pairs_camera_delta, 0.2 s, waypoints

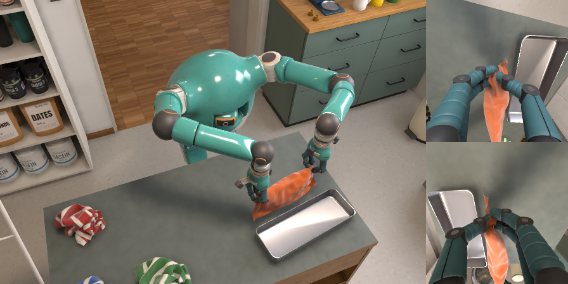R 146 185 1291, 0 65 76, -49 -66 57, 0, tips 0 -14 143, 12 -3 145, -12 -3 144. L 363 96 1368, 1 65 76, 49 66 -57, 0, tips 0 5 144, 12 -8 147, -12 -13 146. Base. Camera 2101, -1 -66 -76

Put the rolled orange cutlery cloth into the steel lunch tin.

R: position x=-2 y=+0 z=+0 rotation rx=+0.0 ry=+0.1 rz=-0.1 thumb thumb_x=+0 thumb_y=+20 thumb_z=-10 index index_x=+0 index_y=-15 index_z=-9 middle middle_x=+0 middle_y=-14 middle_z=-8 | L: position x=-1 y=+0 z=-1 rotation rx=+0.0 ry=+0.1 rz=-0.1 thumb thumb_x=+0 thumb_y=-23 thumb_z=-15 index index_x=+0 index_y=+22 index_z=-11 middle middle_x=+0 middle_y=+18 middle_z=-8 | base forward=+4 left=+9 turn_left=+0.6
